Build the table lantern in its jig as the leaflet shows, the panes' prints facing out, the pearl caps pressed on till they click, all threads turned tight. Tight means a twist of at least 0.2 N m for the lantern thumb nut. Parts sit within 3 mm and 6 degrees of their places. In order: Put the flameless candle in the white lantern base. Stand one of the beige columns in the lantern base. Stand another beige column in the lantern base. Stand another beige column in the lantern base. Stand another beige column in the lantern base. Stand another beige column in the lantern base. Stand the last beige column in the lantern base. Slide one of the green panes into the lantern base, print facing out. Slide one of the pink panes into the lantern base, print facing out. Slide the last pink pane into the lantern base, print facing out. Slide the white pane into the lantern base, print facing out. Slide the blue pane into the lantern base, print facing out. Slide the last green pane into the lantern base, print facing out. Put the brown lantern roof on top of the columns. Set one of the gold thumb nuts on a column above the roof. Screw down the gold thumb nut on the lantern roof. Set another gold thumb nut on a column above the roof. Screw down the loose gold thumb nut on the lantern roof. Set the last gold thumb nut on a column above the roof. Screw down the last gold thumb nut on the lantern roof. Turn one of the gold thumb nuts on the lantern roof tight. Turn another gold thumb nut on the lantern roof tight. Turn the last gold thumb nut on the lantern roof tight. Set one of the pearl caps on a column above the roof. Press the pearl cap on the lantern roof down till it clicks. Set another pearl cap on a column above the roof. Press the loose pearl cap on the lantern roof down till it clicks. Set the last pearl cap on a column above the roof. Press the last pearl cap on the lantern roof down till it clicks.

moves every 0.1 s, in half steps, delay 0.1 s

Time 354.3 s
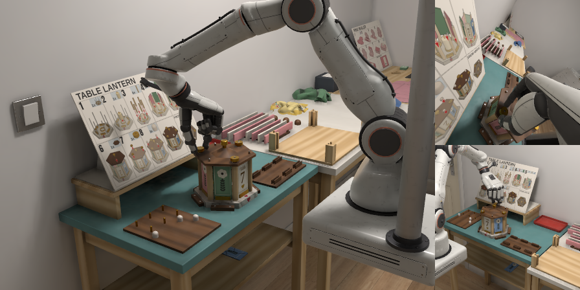C521 R483636616501600500573499568013t521542676i523590678m510563598r486559588l469558579e552531559

Rt484507500i515494500
Rt488509500i511492500
Rt496509500i504492499
Rt504510499i497490498
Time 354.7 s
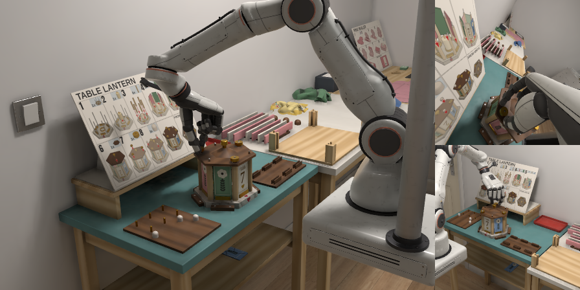C521 R483636616501600500573500568003t504549676i539583678m510563598r486559588l469558579e552531559

Rt509511499i494489498
Rt510506499i495492498
Ri496493498
Rt510505499i495493497
